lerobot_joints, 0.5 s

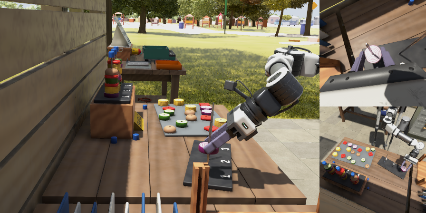R joints 22 94 -95 77 -131 84 89, 958 87 96, 61 -37 -70, -51 -86 0, 46. Torso joints 569. Base. Camera 1359 780 403, -34 -90 -26, -94 34 3
{"j1.pos": 22.3, "j2.pos": 93.9, "j3.pos": -94.6, "j4.pos": 77.2, "j5.pos": -131.0, "j6.pos": 84.5, "j7.pos": 89.2, "grip.pos": 42, "t1.pos": 569.1, "forward.pos": 0.0, "left.pos": 0.0, "turn_left.pos": 0.0}

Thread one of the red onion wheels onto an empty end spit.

{"j1.pos": 21.6, "j2.pos": 88.4, "j3.pos": -98.5, "j4.pos": 75.8, "j5.pos": -135.1, "j6.pos": 80.7, "j7.pos": 92.4, "grip.pos": 38, "t1.pos": 568.7, "forward.pos": -0.1, "left.pos": 0.1, "turn_left.pos": 0.0}
